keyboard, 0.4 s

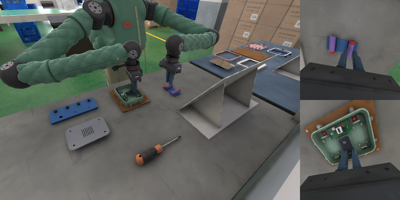R -75 432 609, 0 100 0, -40 0 91, 13. L 124 421 680, 0 100 0, -55 0 83, 17. Camera 473, 2 64 77, 100 -3 0

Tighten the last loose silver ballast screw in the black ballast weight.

R> e2 x13
